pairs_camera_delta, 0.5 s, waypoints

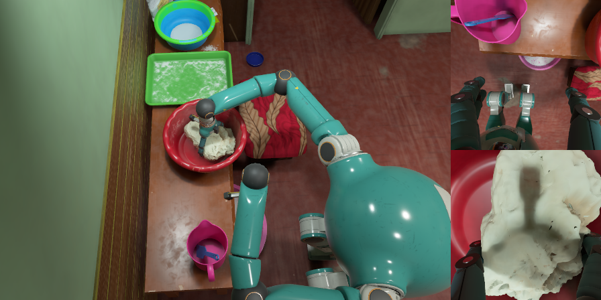R -65 -37 1553, 2 47 88, 49 -77 40, 126, tips 0 -65 148, 12 83 140, -12 85 138. L 79 180 1196, 0 47 88, -5 -88 47, 126, tips 0 75 145, 12 -74 147, -12 -74 147. Camera 1382, 0 -47 -88

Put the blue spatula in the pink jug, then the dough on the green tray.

R: position x=+2 y=-2 z=+3 rotation rx=-0.5 ry=+0.0 rz=+0.1 grip=-15 thumb thumb_x=+0 thumb_y=+17 thumb_z=+4 index index_x=+0 index_y=-14 index_z=+6 middle middle_x=+0 middle_y=-16 middle_z=+7 | L: position x=+0 y=+0 z=+0
